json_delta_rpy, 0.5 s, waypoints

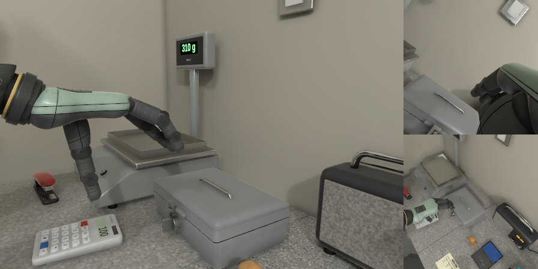R 359 381 1036, 33 31 -89, 65 61 46, 115, tips 20 -13 147, 27 125 149, 5 125 150, -16 127 146. Camera 559 -29 1176, -20 96 -20, 98 21 0

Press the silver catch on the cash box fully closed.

{"done": true}
